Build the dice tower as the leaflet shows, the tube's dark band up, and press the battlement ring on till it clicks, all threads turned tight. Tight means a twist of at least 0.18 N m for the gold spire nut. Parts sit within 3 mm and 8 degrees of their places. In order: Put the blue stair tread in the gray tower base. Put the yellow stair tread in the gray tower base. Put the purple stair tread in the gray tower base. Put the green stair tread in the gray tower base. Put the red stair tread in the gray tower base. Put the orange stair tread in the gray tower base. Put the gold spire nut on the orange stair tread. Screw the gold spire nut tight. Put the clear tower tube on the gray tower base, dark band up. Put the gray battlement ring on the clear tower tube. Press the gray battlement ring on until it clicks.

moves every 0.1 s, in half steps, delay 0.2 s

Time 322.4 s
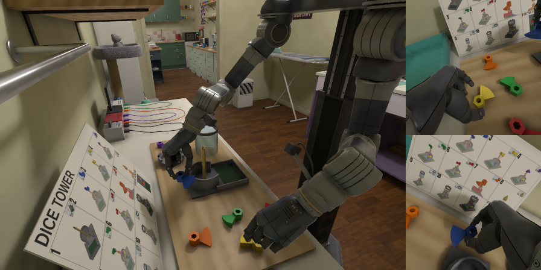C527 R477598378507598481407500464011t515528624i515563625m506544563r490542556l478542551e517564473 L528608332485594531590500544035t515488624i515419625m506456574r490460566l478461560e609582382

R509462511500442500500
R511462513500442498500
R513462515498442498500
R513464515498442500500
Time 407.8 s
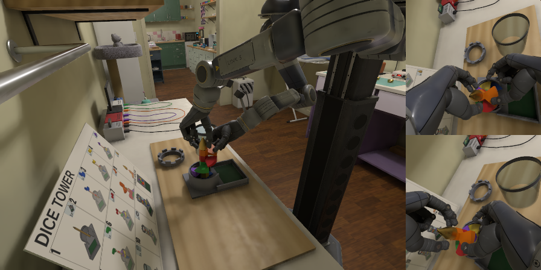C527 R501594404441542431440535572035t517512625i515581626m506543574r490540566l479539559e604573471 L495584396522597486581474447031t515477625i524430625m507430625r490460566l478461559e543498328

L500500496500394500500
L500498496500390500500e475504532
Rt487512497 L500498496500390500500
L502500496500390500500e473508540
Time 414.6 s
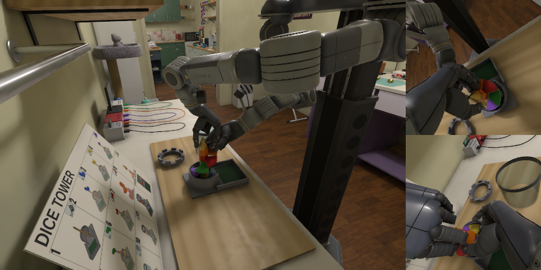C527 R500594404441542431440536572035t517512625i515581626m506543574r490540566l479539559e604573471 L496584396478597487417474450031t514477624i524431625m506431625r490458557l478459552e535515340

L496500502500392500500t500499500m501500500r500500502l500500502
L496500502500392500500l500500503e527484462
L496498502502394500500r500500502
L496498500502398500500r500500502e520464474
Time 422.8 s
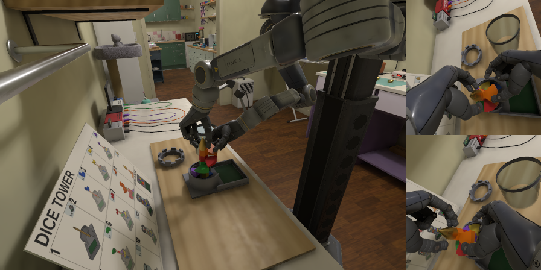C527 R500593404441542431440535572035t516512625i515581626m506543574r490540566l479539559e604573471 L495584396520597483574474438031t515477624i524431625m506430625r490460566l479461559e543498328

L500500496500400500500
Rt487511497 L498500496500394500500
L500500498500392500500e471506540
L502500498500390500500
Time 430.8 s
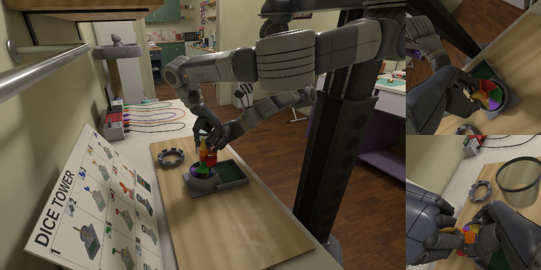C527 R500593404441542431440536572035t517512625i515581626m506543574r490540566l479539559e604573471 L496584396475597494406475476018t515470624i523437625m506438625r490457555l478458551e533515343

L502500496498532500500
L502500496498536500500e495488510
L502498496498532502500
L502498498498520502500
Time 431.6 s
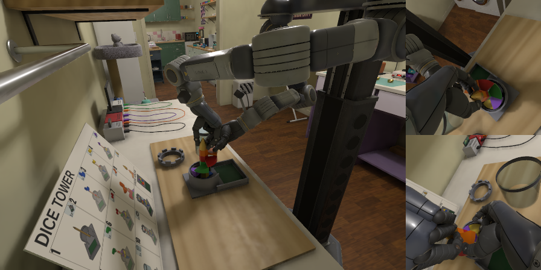C527 R500593404441542431440536572035t517512624i515581626m506543574r490540566l479539559e604573471 L496584396475597502403475502018t515470624i523437625m506438625r490457555l478458551e532513345

L500500496498532500500
L500498496498534502500
L500500496498532502500
L500500496498520502500
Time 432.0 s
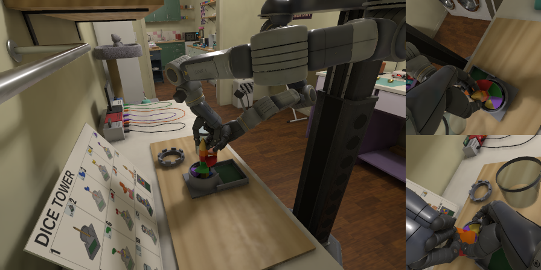C527 R500593404441542431440536572035t517512624i515581626m506543574r490540566l479539559e604573471 L496584396476597505405475516018t515470624i523437625m506438625r490457555l478458551e531513346

Rt485514498 Lt496471488
hold
hold
Lt497485495i499507498m500507497
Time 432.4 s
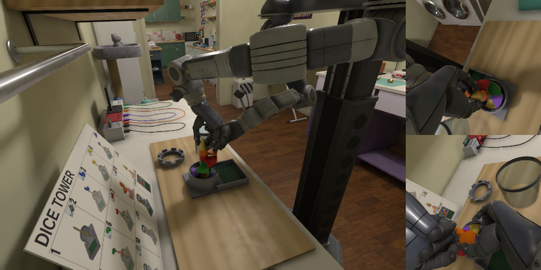C527 R500593404441542431440536572036t517512624i515581626m506543574r490540566l479539559e604573471 L496584396476597508407474527018t515470624i523438625m506438625r490457555l478458551e531513347

Lt501500500i500501500m500501500
Rt485514497 Lt500501500i500498500m500498500
Lt500502500i500497500m500497500
Lt500503500i500496500m500495500
Lt500504500i500495500m500494500r500501502l500501501
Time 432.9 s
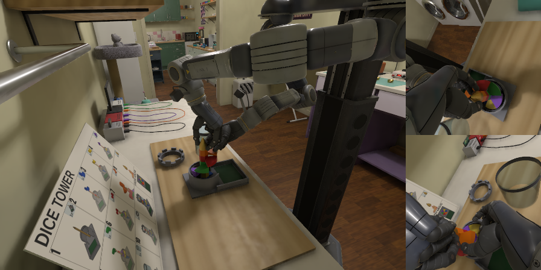C527 R501593404441542431440536572035t517512625i515581626m506543574r490540566l479539559e604573471 L496584396476597508407474528021t515473624i523436625m506437625r490457555l478458551e531513347

Lr500502506l501503503
Lt500501500r500501504l500501504
Lr500503504l501501503
Lr500501505l501500506
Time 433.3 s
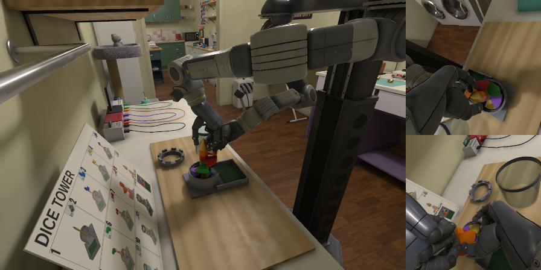C527 R501593404441542431440536572035t517513625i515581626m506543574r490540566l479539559e604573471 L496584395475597507407474528031t515477624i523431625m506431625r490459559l478460553e531513347

hold
Rt485513497
Lr500500502
Rt485512497 Lr500500501
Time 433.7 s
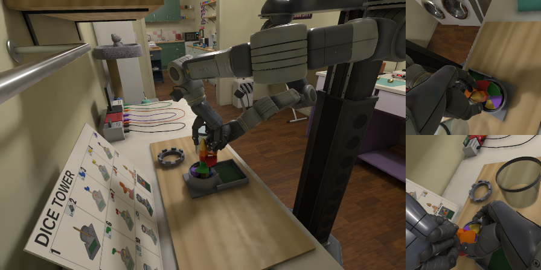C527 R501593404441542431440536572035t517513625i515581626m506543574r490540566l479539559e604573471 L496584396475597507407474528031t515476624i523431625m506430625r490460564l479461559e531513347

hold
L502498504500488500500e500494500
Rt485512497 L502498506500464500500
L502500504500442500500
L502502504500428500500e507512483
L500500504500422500500
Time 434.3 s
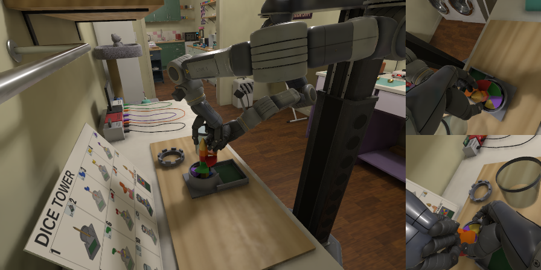C527 R500593404441542431440536572035t517512624i515581626m506543574r490540566l479539559e604572471 L496584396474597504405474516031t515476624i523431625m506430625r490460566l479460559e531512347

L500498506500420500500e512508475
L500500506500418500500
L498500504500418500500e519506467
L498500502500420500500
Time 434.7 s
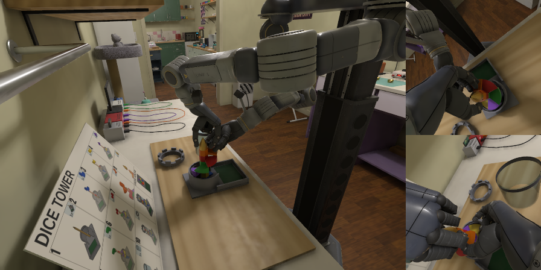C527 R500594404441542431440536572035t517512624i515581626m506543574r490540566l479539559e604573471 L496584396477597490411474461031t515476624i523431625m506430625r490460566l479460559e534515342

L498500502500420500500e523498464
L498500504500424500500
Rt485513497 L498498502500434500500
L498500502502454500500e511494483
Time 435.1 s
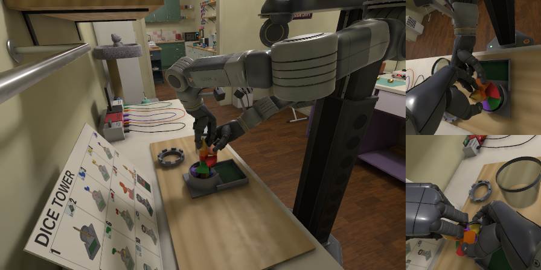C527 R500594404441542431440536572035t517512624i515581626m506543574r490540566l479539559e604573471 L496584396487597478450474417031t515476624i523431625m506430625r490460566l479460559e538516334

L500500502500480500500
L500500502500496500500
L500500502
Rt484512498
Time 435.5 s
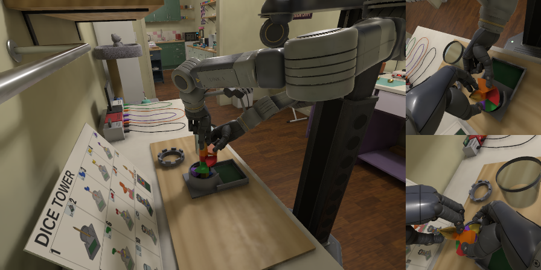C527 R500593404441542431440536572035t517513624i515581626m506543574r490540566l479539559e604573471 L496584396496597475482475405031t515476624i523431625m506430625r490460566l479460559e541514330

Lt500495500i500504500m501504500
hold
Lt500495500m500505500
Lt500496500i500504500m500505500
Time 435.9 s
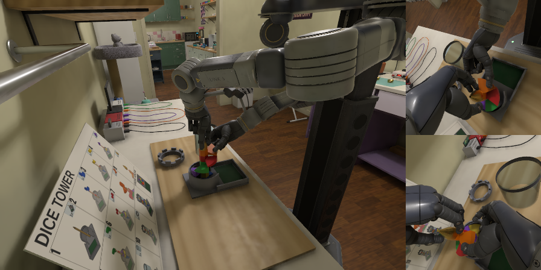C527 R500593404441542431440536572035t517512625i515581626m506543574r490540566l479539559e604573471 L495584397496597475482475405027t515474624i523433625m506432625r490460566l479460559e541515330

Lt500501500m500505500
Lt500501500i500504500m499500500
Lt500493499i500501500m500503499
Lt502480494i499506498m500507497r500499498l500500498
Lt503471489i499510496m500513494r500500497
Lt502478492i499509497m499510495l500500497
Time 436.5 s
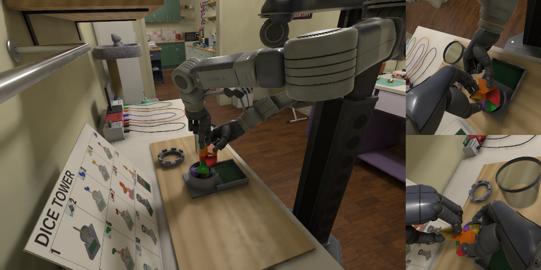C527 R500593404441542431440536572035t517512625i515581626m506543574r490540566l479539559e604573471 L495584397496597475482475405021t515473625i523437625m506436625r490460566l479460559e541515330

L502500502500504500500t502478492i499510497m499512495r500500497
L502500504500514500500t502477492m499513495r500500497l501499498
L502500504498522500500r500500497l501499498
L504500504498526500500t502475491i498511497m500513495r500500497l500499498
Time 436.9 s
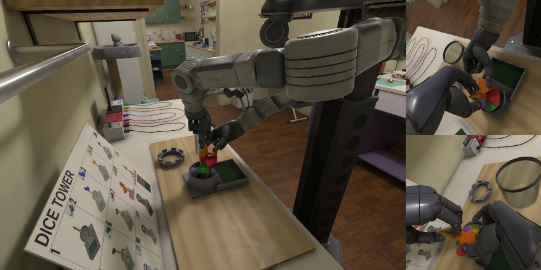C527 R500593404441542431440536572035t517512625i515581626m506543574r490540566l479539559e604573471 L495584396495597475481475405018t515470624i524437625m506436625r490460562l479460556e541515330

L504500502500526500500t501471489i498513496m500514494l500500498
Rt484513497 L504500502500522500500t500469487i498514495m500514493r500499497l500500498
Rt485513497 L504500502500516500500l500499498
Lt498469487l500499498
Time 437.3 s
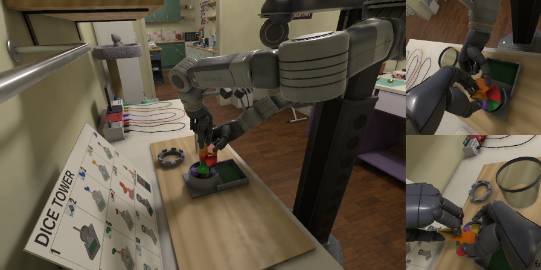C527 R500593404441542431440536572036t517512625i515581626m506543574r490540566l479539559e604573471 L495584397490597476464475410018t518470624i524437625m506438625r491460559l479459554e539516332

Lr499499499
Rt485513497
hold
L504500500498506498500t496469487r500498499
L504500500498514498500
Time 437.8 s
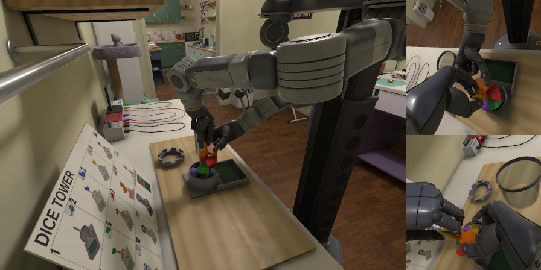C527 R500593404441542431440536572035t517512624i515581626m506543574r490540566l479539559e604573471 L495584397489597477459475413017t519470624i524437625m506438625r490459557l478458552e539516333

L504500500498518500500
L504500500500520500500e493492507
L504500500500516500500t494470488
hold
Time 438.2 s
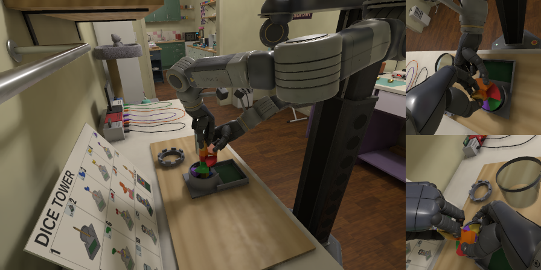C527 R500594404441542431440536572035t517512624i515581626m506543574r490540566l479539559e604573471 L495584397487597478452474416017t520470624i525437625m505438625r490457556l478458551e538516334

hold
Lt495477492i498510497m500510496
Lt498492498i499504499m500504499
Rt484513497 Lt500501500i500499500m500499500
Lt500502500i500498500m500497500
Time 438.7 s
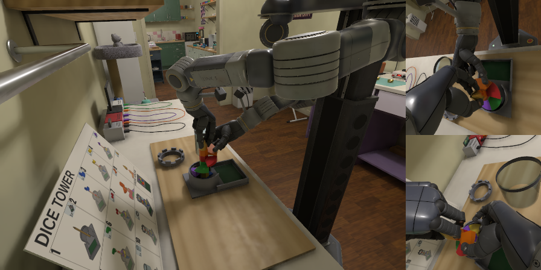C527 R500593404441542431440536572035t517512624i515581626m506543574r490540566l479539559e604573471 L495584397485597479447475419016t520470624i525437625m505438625r490457556l478458551e538515335

Lt500503500i500496500m500496500
Lt500503500i500495500m500495500
L500500502t497505500i500495500m501495500r500502504l500501502
Lt496503500m501496500r500501503l500502505
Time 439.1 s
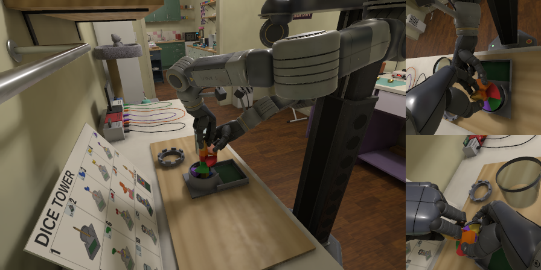C527 R500593404441542431440536572035t517512624i515581626m506543574r490540566l479539559e604573471 L496584397485597479446475420022t520473625i525435625m505436625r490457556l478458551e538515335

Lt496502500i499498500r500502507l500501504
Lm501499500r500500504
Lr500500504l500500502
Lt499500500r500500502
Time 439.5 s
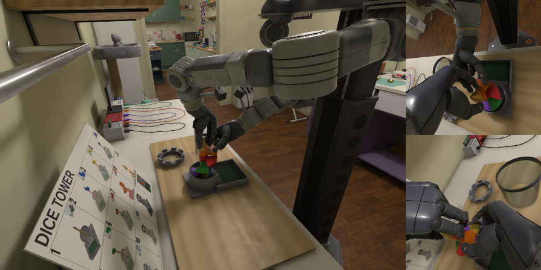C527 R500593404441542431440536572035t517512624i515581626m506543574r490540566l479539559e604573471 L496584397486597479446474420031t517476625i524431625m506431625r490459560l478460555e538515335

Lr500500502l500500502
Lr500500502
Lr500500502l501500502
Lr500501501
Lr500501501
Lt500504500i500496500m500496500l500501501
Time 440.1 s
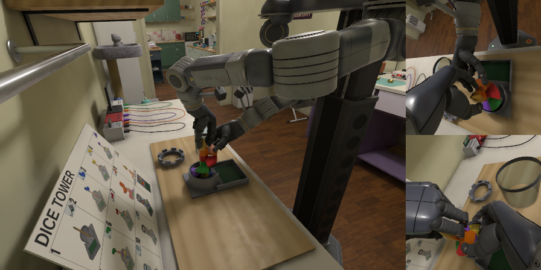C527 R500593404441542431440536572035t517512624i515581626m506543574r490540566l479539559e604573471 L496584397485597479446474420031t515477625i524430625m506430625r490459566l479460559e538515335

Lt500511500i500489500m500488500
hold
hold
hold
hold
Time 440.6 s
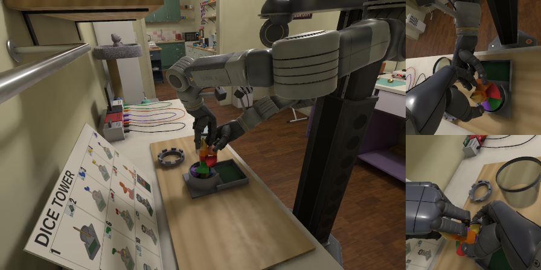C527 R500593404441542431440536572035t517512624i515581626m506543574r490540566l479539559e604573471 L496584397485597479446474420049t515485625i524421625m506421625r490460566l478461560e538515335

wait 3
R504508504
R507502507t484513498
R521500512
R539496519
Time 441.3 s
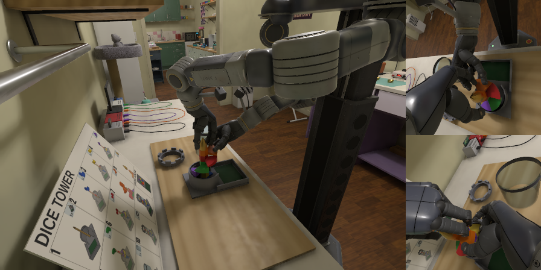C527 R501593404441542431441536572034t516513624i515581626m506543574r490540566l479539559e604573471 L496584397486597479446474420054t515488625i524419625m506418625r490460566l478461560e538515335

R548490532t487510497 L504490502
R541476543t503498500 L504478502
R521470564504498500500t511490502 L502466502
R496468580508498499500t512489502 L500462504500498498500
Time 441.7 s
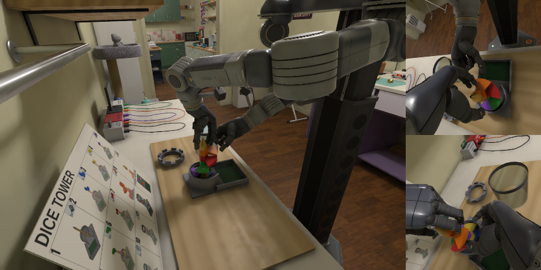C527 R507592408441544432441535573024t501524623i515581626m506543574r490540566l479539559e611569474 L495583397486597479446475420054t515488625i524419625m506418625r490460566l478461560e538515335

R460476579512496499500t508493501 L497470510498488496500
R426486568518492499500 L494484520498476494500
R409490555520490498500 L492490529499462490500e489494517
R404492548520490498500 L491492537499450486500e486494521
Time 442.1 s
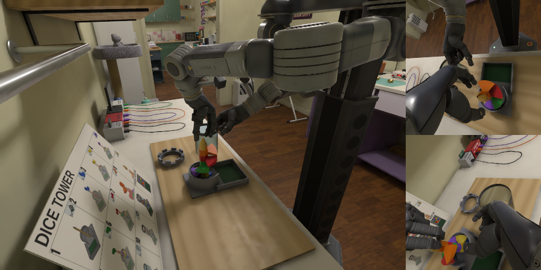C527 R506586424443548433440531574034t513514624i515581626m506543574r490540566l479539559e616565481 L495576398488597478449475418054t515488625i524419625m506418625r490460566l478461560e537512335

R404494546520492498500 L495492542501444484500e491498515
R406496545522492498500 L499494540503444484500e495500508
R406496545522492500500e395534489 L501498538503446484500
R406494547522494500500 L501500536505444486500
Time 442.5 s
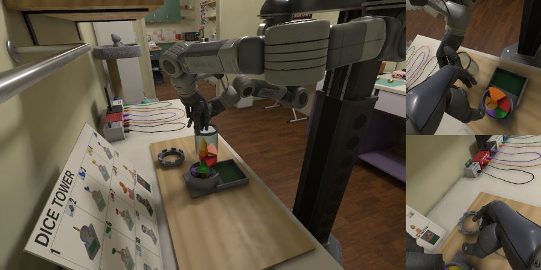C527 R485585435448559437435521573034t515513624i515581626m506543574r490540566l479539559e596577478 L494574405506597477478478405054t515488625i524419625m506418625r490460566l478461560e535511338

R406492549520494498500 L503502536507444487500
R408494551520494498500 L507504537509446487500
R413492557522494500500 L507504535511446489500
R421490562520496500500 L509504535511446489500e509502485
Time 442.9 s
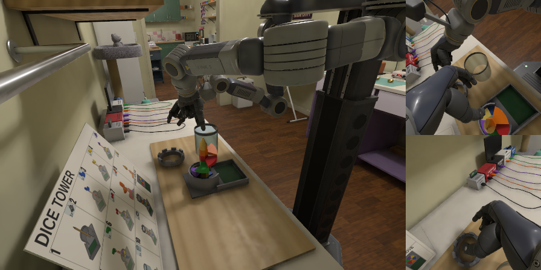C527 R464584446453569445431510572034t515513624i515581626m506543574r490540566l479539559e573583477 L495574414525596487517482403054t515488625i524419625m506418625r490460566l478461560e535512338

R441490555516496501500 L511506533511446489500e509494485
R464494543512498501500 L511506533513446491500e509492485
R486496525 L511506533515444493500e509488485
R499498508502500500500e496498502 L511508533515446493500e507482491
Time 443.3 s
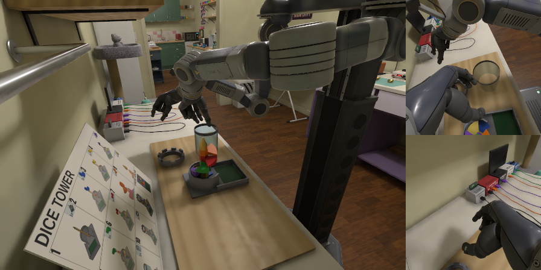C527 R446583459455576453428500569034t515513624i515581626m506543574r490540566l479539559e556582478 L496575423535593507553486417054t515488625i524419625m506418625r490460566l478461560e537512335

L510508531514448495500e500470500
L508510529514450497500e493456511
R502500498 L508510527514456497500e491464517
L508508527512460499500e493498509
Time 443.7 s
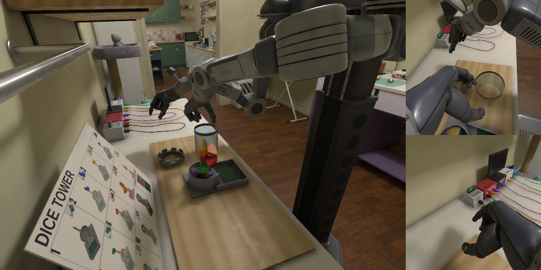C527 R444582462456578455428498569034t515513624i515581626m506543574r490540566l479539559e554582479 L498577431531590531582491443054t515488625i524419625m506418625r490460566l478461560e538507333

L508510527512462499500e496546500
L506510527514460501500
L504512528514454503500
L502512530514448505500
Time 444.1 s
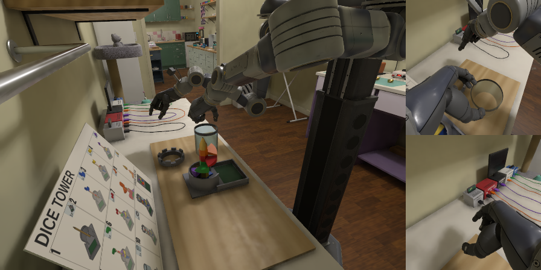C527 R444583462456578455428498569034t515513624i515581626m506543574r490540566l479539559e554582479 L499579437521586547595494470054t515488625i524419625m506418625r490460566l478461560e537507335

L499514534515446507500e515622537
L500514530513452507500
L500512524511462507500
L501508514506476504500
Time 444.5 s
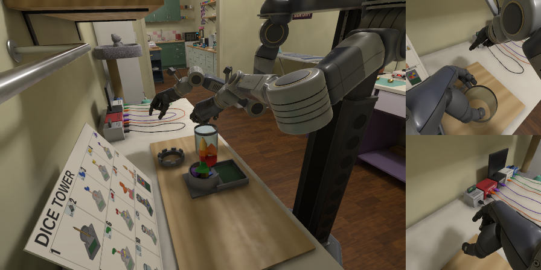C527 R444582462456578455428498569034t515513624i515581626m506543574r490540566l479539559e554582479 L498582444498580560600498506054t515488625i524419625m506418625r490460566l478461560e540533339

L502502504502490502500
hold
hold
hold
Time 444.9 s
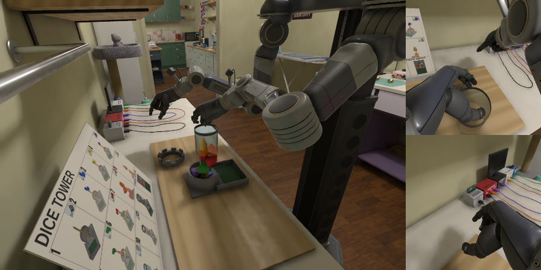C527 R444582462456578455428498569034t515513624i515581626m506543574r490540566l479539559e554582479 L498584448484576562597500525054t515488625i524419625m506418625r490460566l478461560e542544345

hold
hold
L504498498
R502498498
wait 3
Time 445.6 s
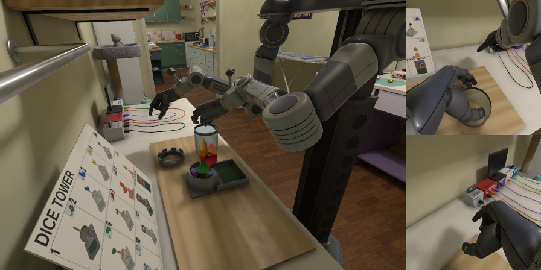C527 R444582462456578455428498569034t515513624i515581626m506543574r490540566l479539559e554582479 L498584448484576562597500525054t515488625i524419625m506418625r490460566l478461560e542544345

Lt500502500i500496500m500499500
Lt500514500i500482498m500490499r499500507l501500502
Lt500532495i499467492m499476496r498488532l500499518
Lt498540487i498459484m498460487r496452548l496475542
Lt498534483i497471486m498462485r497416532l491435537
Lt499520485i498482488m498475487r499427510l491419508
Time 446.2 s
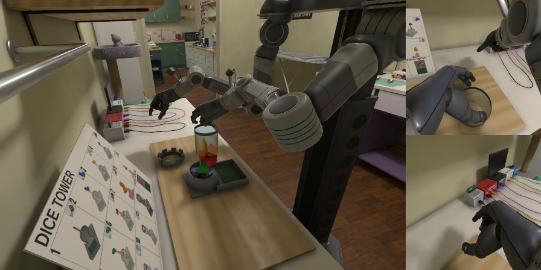C527 R444582462456578455428498569034t515513624i515581626m506543574r490540566l479539559e554582479 L498584448484576562597500525081t515501625i524402623m506408624r489460577l479462564e542544345

Lt501509492i499493495m499489493l494441486
Lt501503496r501483491l500475483
Lt501500500i500500501m500501501r500493497l500492492
L502508500t500495504i500505504m500505504r500501503l502501502
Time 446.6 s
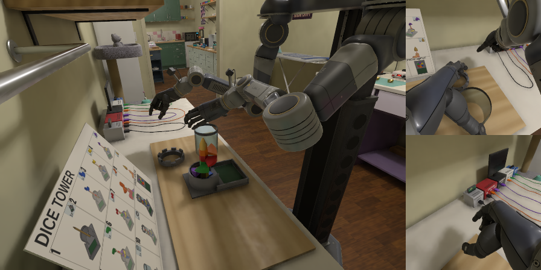C527 R444582462456578455428498569034t515513624i515581626m506543574r490540566l479539559e554582479 L498584448484576562597500525096t514536607i521371607m504371609r487378610l470385594e542544345

L502524500500498500500i500506505r500503504l501502502e504510502
L500536498t500495505i500506505m500505504r500505504l501504504e508514503
L500540498t500496503i500505504m500504504r500506504l501504504e510516503
L502538498t500497503i500505504m500504504r500506504l501502502e510516503
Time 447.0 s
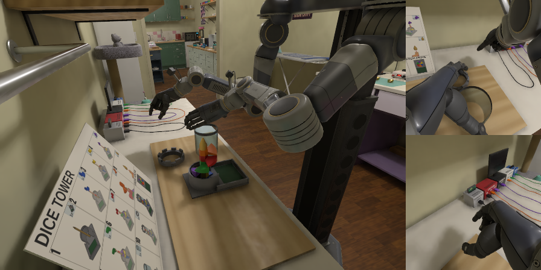C527 R444582462456578455428498569034t515513624i515581626m506543574r490540566l479539559e554582479 L498586448484577562597500526096t515533610i521374611m504374612r487375610l471380590e542545346

L504534500t500497502i500506504m500505504r500505504l501503503
L502528500i500505504m500505504r500505503l500504504
L502520500t500497502i500505504m500506504r500505503
L502512498t500497502i500505504m500505504r500505503l500505504
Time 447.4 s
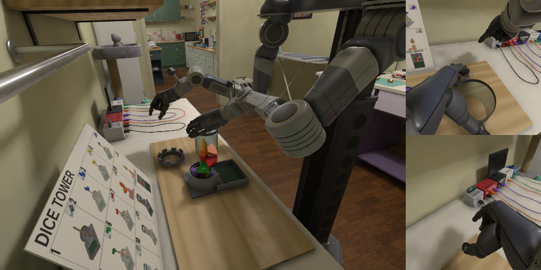C527 R444582462456578455428498569034t515513624i515581626m506543574r490540566l479539559e554582479 L497595448484577562597500526096t515528614i521380616m504379616r487381614l472384593e544549346

Lt500496502i500507504m500506503r500504503l500505504
Lt500496502i500508504m500506503r500504503
Lt500496503i500508504m500506503r500505503l500504503
Lt500496503i500506503m500505503r500505503l500507505
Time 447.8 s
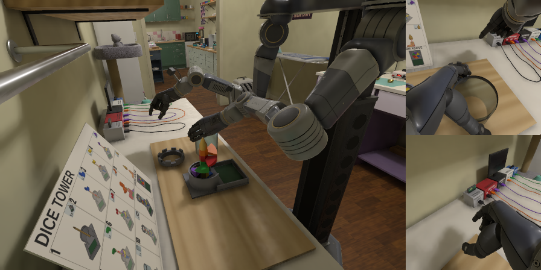C527 R444582462456578455428498569034t515513624i515581626m506543574r490540566l479539559e554582479 L497598448484577562597500526096t515524616i521387621m504386621r487387618l472389598e546551347

Lt500496502i500505502m500504502r500506502l500507504
Lt500493503i501500500m500505501r500506501
Lt500494503i500498499m500505500r500505500l500501501
Li500498499m500504500r500505500l500499500
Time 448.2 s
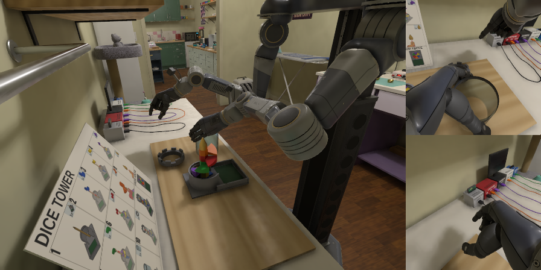C527 R444582462456578455428498569034t515513624i515581626m506543574r490540566l479539559e554582479 L497598448483577562597500526096t515519619i521394624m504392625r488393621l472397603e546551347

Lt500501499m500506500r500505500
Lm500506501r500505500l500501500
Lm500506501r500505500l501503502
Li500499500m500506501r500505500l500504502
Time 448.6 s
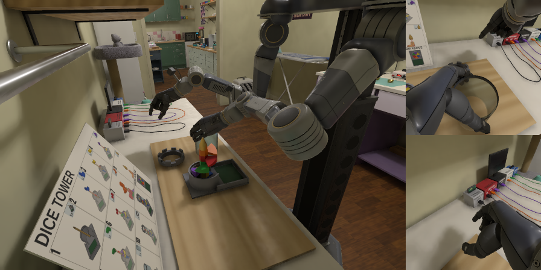C527 R444582462456578455428498569034t515513624i515581626m506543574r490540566l479539559e554582479 L498598448484577562597500526096t515515622i521393623m504398625r488400622l472397603e546551347

Lt500497501i500501500m500501500r500499500
Lt500490503i500505502m500502500
Lt500484504i500509502m500503500
Lm500505500
